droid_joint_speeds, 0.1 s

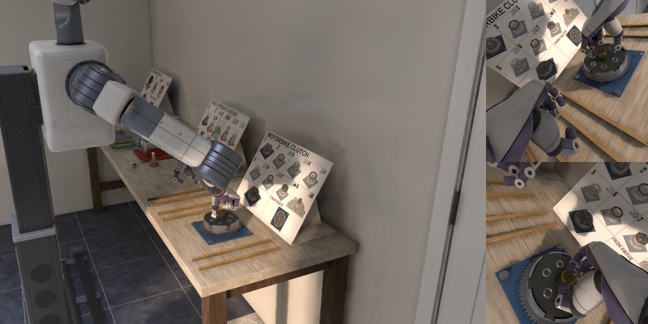R joints 55 37 -102 100 18 -39 70, 471 -57 836, -4 10 -99, 87 49 1, 12, tips 18 28 107, 17 64 109, 6 45 63, -10 43 56, -22 42 51. L joints 57 55 -101 115 25 -35 60, 426 139 883, -8 -12 -99, -85 52 0, 24, tips 16 -20 106, 17 -74 107, 6 -44 74, -10 -40 66, -21 -39 59. Torso joints 834. Base. Camera -127 -1387 1570, 43 84 -35, 89 -45 1

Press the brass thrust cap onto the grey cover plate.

[0.00, 0.00, 0.00, -0.01, 0.01, 0.01, -0.01, 0.82, 0.000, -0.033, 0.011, -0.001, 0.024, 0.005, 0.000, 0.000, 0.000, 0.000, 0.000, 0.000, 0.000, 0.000, 0.000, 0.01, -0.01, 0.00, -0.01, 0.01, 0.00, -0.01, 0.75, 0.000, 0.000, 0.000, 0.000, 0.000, 0.000, 0.000, 0.000, 0.000, 0.000, 0.000, 0.000, 0.000, 0.000, 0.000, 0.000, 0.000, 0.000, 0.00]
